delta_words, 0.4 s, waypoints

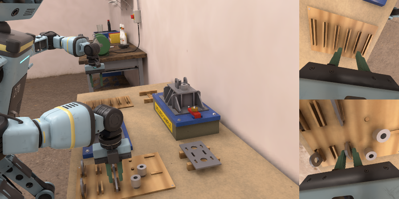R -145 501 692, 0 100 0, 97 0 23, 20. L -343 406 1476, 0 100 -1, -97 0 -24, 43. Base. Camera 536, -2 33 94, 100 7 0

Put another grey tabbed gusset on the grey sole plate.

R right 0 close 20 L right 0 B500500500
